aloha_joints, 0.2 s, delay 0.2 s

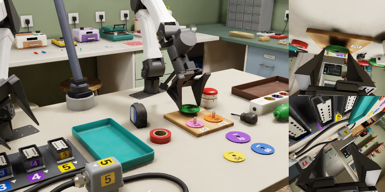R joints -36 -39 147 32 45 -9, 291 -326 110, 79 31 -54, -5 90 43, 75. L joints 19 -23 149 11 92 2, 329 209 44, 65 -20 -73, 29 96 0, 69. Camera 934 -550 422, -69 64 -34, 68 73 0
[0.339, -0.404, 2.599, 0.200, 1.601, 0.031, 0.92, -0.635, -0.673, 2.567, 0.550, 0.779, -0.164, 1.00]

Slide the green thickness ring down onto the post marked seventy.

[0.341, -0.367, 2.647, 0.116, 1.603, 0.033, 0.87, -0.635, -0.673, 2.567, 0.550, 0.779, -0.164, 1.00]
